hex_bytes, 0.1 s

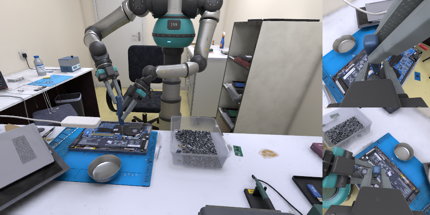R -179 288 619, 38 82 -43, -76 1 -65, 19. L -172 359 618, -54 70 -47, -66 0 75, 36. Camera 472, 0 46 89, 100 -1 0

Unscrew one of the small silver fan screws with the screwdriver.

80E80380B800800800FBC8027EE8038008008008CE
